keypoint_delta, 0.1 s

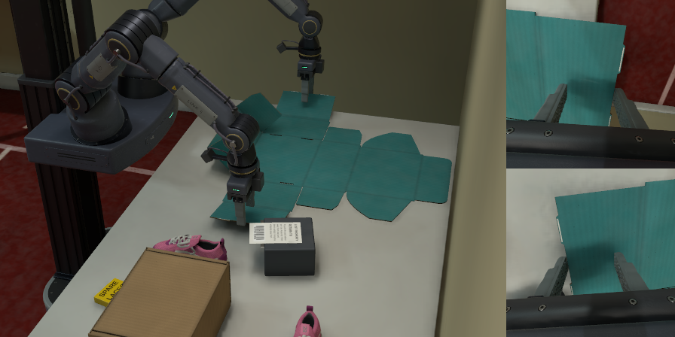R -35 1002 1426, 2 100 8, 29 -9 95, 61. L 151 1002 2051, -3 100 -8, 28 9 96, 61. Base. Camera 1046, -1 53 85, 100 2 0

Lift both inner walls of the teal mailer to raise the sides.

R504467513504503516501496506 L496467487495503484498496494 B500500500
